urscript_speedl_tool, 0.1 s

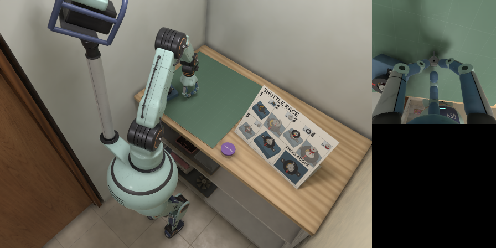R 14 1232 1115, 0 100 0, 52 0 -85, 23, tips 0 -19 147, 17 10 147, -17 10 146. Base. Camera 1281, 0 81 59, 100 0 0

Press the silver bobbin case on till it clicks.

speedl(in_tool([0.002, 0.000, 0.024, 0.00, 0.00, 0.00]), a=5)
rq_move(222)
set_thumb([0.000, 0.000, 0.000])
set_index([0.000, 0.000, 0.000])
set_middle([0.000, 0.000, 0.000])
set_base([0.000, 0.000, 0.00])
